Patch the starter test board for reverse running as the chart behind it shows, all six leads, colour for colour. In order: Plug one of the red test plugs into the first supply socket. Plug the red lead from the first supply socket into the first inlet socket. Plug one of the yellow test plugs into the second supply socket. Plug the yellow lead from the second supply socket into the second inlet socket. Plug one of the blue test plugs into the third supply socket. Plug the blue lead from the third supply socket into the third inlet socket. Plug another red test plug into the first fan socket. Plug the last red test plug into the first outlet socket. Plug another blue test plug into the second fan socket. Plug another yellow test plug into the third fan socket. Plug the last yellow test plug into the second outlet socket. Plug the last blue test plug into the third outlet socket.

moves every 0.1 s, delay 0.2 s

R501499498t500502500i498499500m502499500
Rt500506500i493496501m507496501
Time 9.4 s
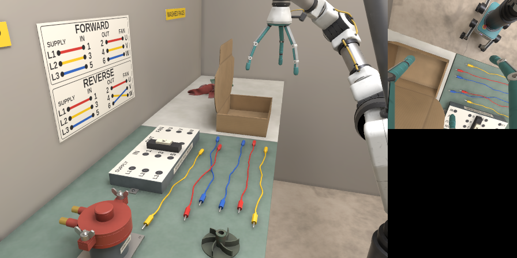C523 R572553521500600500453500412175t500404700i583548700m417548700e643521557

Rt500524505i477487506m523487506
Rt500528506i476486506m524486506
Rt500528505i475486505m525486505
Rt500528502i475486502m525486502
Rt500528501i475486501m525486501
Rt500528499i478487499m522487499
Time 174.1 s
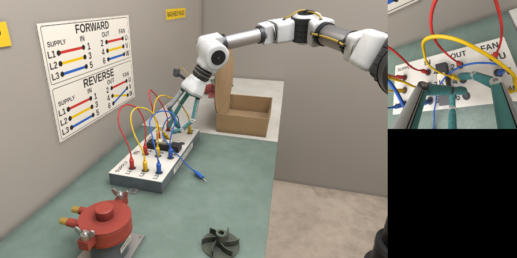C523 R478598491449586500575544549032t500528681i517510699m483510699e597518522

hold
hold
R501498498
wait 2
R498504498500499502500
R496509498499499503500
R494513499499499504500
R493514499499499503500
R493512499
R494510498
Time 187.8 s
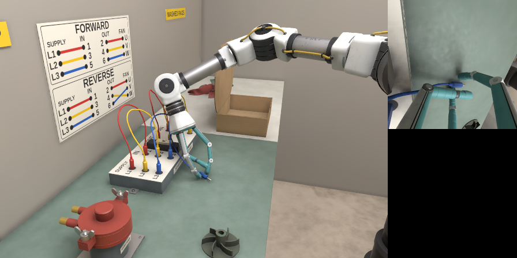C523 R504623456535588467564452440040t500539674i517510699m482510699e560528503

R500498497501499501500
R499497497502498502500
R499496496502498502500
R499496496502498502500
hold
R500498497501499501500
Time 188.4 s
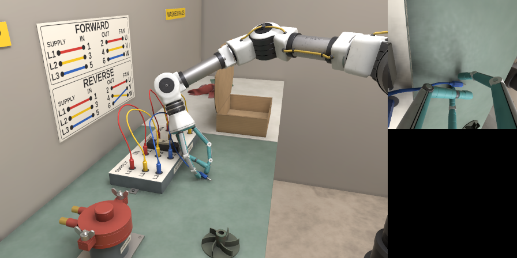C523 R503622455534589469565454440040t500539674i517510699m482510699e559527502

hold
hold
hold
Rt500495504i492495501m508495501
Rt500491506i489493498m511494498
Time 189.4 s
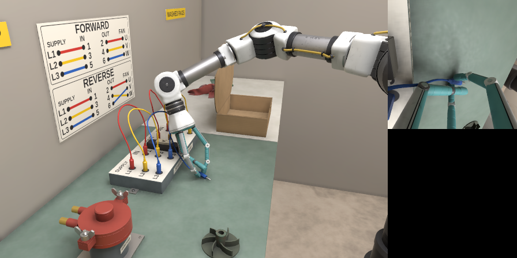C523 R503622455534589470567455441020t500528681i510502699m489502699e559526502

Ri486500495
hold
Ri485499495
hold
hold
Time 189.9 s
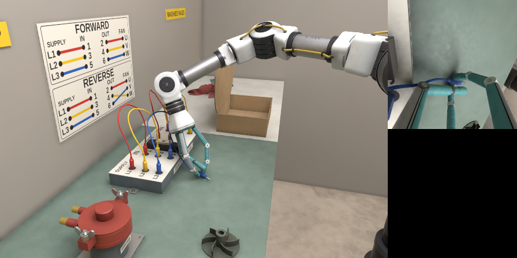C523 R503622455534589470567455441020t500528681i511502699m490502698e559526502

R501489499
R501477500501499501500
R500461503502498505500e510475506
R499451507505496510500
R498452513508494518500
R498459518512492525500
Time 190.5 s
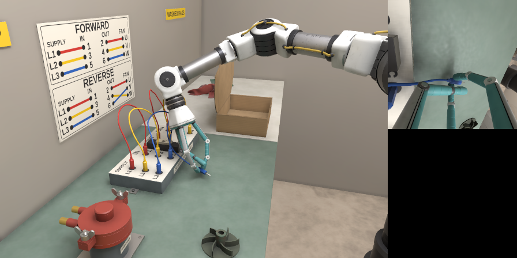C523 R503617455533590471568457441020t500528681i511502699m490502698e560523503

R497466522514491529500
R496469524514490531500
R496472524514489531500
R496475525515489531500
R497480525515489531500
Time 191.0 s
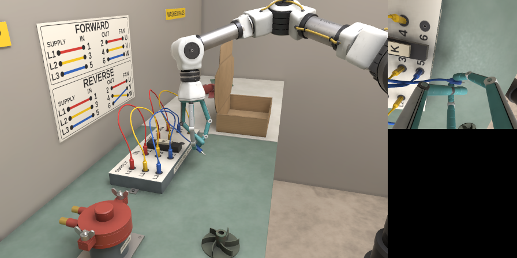C523 R500601464503599488583491445020t500528681i511502699m490502698e575508511

R497486526515489531500e552500521
R498493527515489532500e553511521
R498498528515489532500e554526522
R498503529515490532500
R497506530514490531500
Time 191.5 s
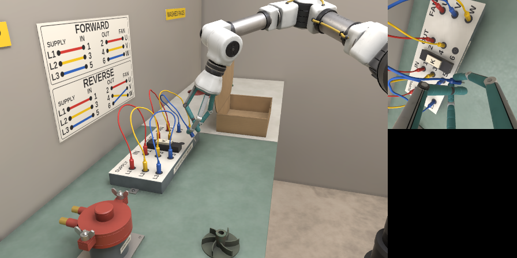C523 R495594478456589508582544463020t500528681i511502699m490502698e601507521

R495512528513491528500
R493517524511492524500
R493521515508494516500
R493522508e506521503
R495515502
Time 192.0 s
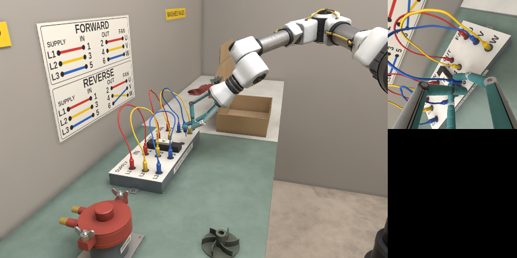C523 R491596489426565514563576483020t500528681i511502699m490502698e615519526

hold
hold
hold
hold
R500501499499500501500
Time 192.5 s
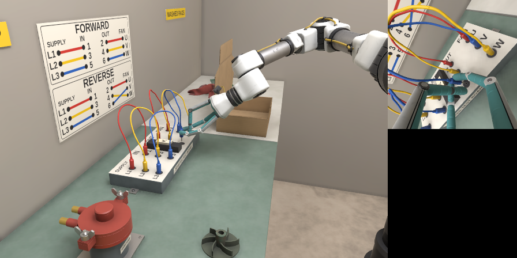C523 R489601492421559514558581488020t500528681i511502699m490502698e616524526

R501503499498500502500
R501506499
R501507499
R501508499
R501509499500499500500
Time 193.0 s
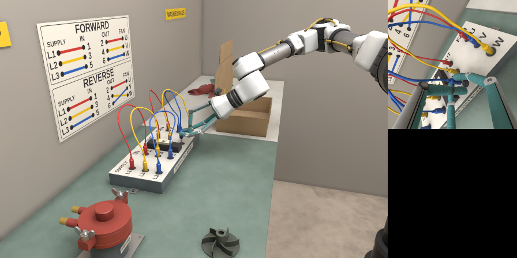C523 R489603492420558513557581486020t500528681i511502699m490502698e616525526

R502509500500494500500
R502508501500488499500
R503508503500483499500e521506501
R502506504500482500500e520505501
R501504503500487501500e515505501
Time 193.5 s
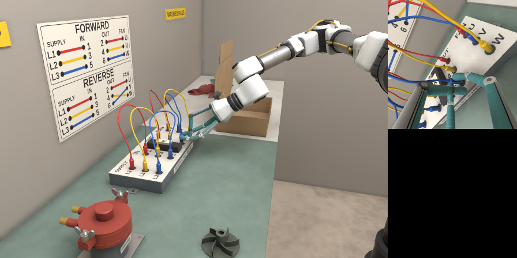C523 R489607492419559507558581491019t500528681i510500698m490501698e618526526

hold
R500502500500497500500
hold
hold
hold
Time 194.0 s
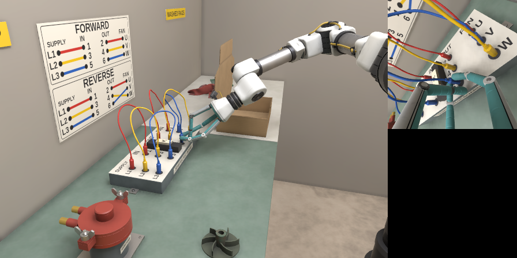C523 R489607492419558495558581499019t500528681i510499698m490499698e623527527

R501501499500500500500
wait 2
Ri508505499m492505499
Ri507504498m493504498
Ri507504498m493504498
R500499498i508506500m492506500
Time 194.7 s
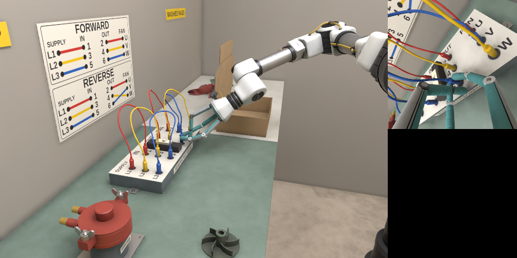C523 R489608492419558495558581499022t500528681i512501697m488501697e623527527

Ri503506502m497505502
Ri500505503m500505503
Rm503502503
Ri498501502
Rm501501501
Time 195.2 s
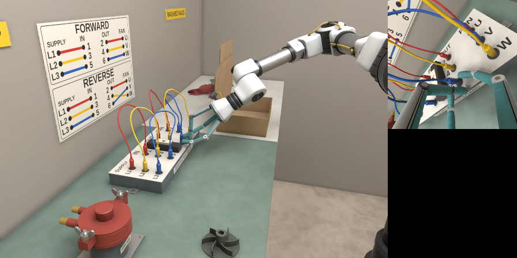C523 R489608492419558495558581499035t500528681i520509698m480508698e623527527

hold
hold
R498486498501499499500e503499500
R494475498502498499500e503498500
R486470498503498498500
R481474497504498498500
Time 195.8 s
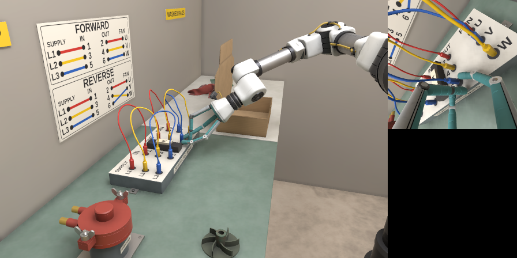C523 R489607492419558495558581499033t500528681i518510700m482510700e623527527

R483486497
R490497497
R497503498
R499506499
R500507499
